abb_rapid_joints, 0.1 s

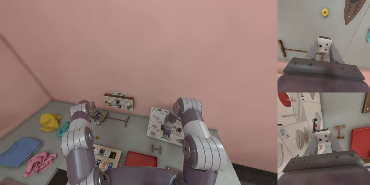R joints 4 30 42 90 1 18 -84, 420 -212 133, 0 0 -100, -98 19 0, 42. L joints 25 60 22 52 0 46 -37, 535 409 131, 0 1 -100, 20 98 1, 42. Torso joints 827. Base. Camera 31 2 914, 77 2 -64, 2 -100 0
T_ROB_R: MoveAbsJ [3.8,29.9,41.9,90.4,0.7,17.5,-83.5], vmax, fine, tool0;
T_ROB_R: g_MoveTo 41.7;
T_ROB_L: MoveAbsJ [24.9,59.9,22.0,51.9,-0.3,45.8,-36.5], vmax, fine, tool0;
T_ROB_L: g_MoveTo 41.7;
Set_torso [827.3];
Set_base [0.0,0.0,0.0];

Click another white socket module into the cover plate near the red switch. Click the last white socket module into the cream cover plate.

T_ROB_R: MoveAbsJ [3.5,28.7,42.4,91.6,0.3,16.7,-82.9], vmax, fine, tool0;
T_ROB_R: g_MoveTo 31.9;
T_ROB_L: MoveAbsJ [25.4,58.7,22.7,53.0,0.0,45.0,-37.2], vmax, fine, tool0;
T_ROB_L: g_MoveTo 32.0;
Set_base [-18.3,14.3,0.0];
